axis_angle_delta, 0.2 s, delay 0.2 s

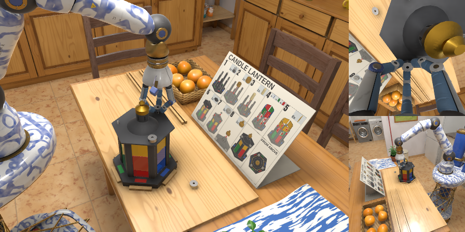R 424 -307 212, 0 0 -100, -8 100 0, 19, tips 0 -17 145, 16 9 145, -15 8 146. Base. Camera -147 -806 763, 63 48 -61, 62 -78 3

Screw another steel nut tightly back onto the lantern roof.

position: 0.0 0.0 -0.7; gripper: 0.4; thumb: 0.0 1.5 -0.8; index: -2.0 -1.1 -1.2; middle: 2.2 -1.1 -1.3
base: 0.0 0.0 0.0
